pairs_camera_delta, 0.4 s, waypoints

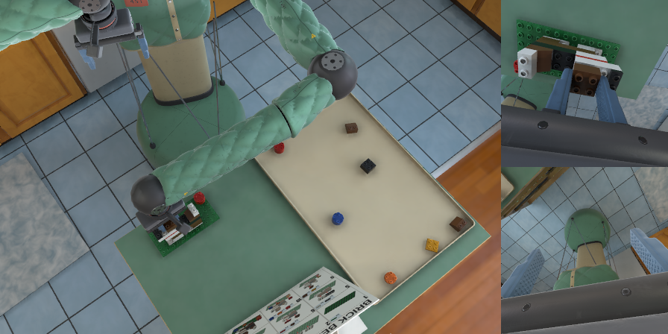R -294 -244 1084, 3 41 91, -97 22 -7, 110. L -213 145 1268, 3 40 91, -81 55 -21, 31. Camera 1335, -3 -40 -91

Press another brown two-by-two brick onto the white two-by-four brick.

R: position x=+0 y=+0 z=+0 rotation rx=+0.0 ry=-0.1 rz=+0.0 | L: position x=+0 y=+1 z=+3 grip=-31
